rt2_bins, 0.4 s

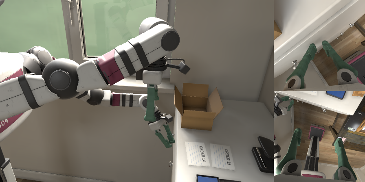R 525 51 445, 0 0 -100, 0 -100 0, 100. L 590 300 113, 54 -25 -81, -40 -92 1, 20. Camera 568 -500 779, -14 88 -46, 99 16 0

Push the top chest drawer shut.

0 128 128 128 128 128 128 0 140 128 129 128 128 128 204
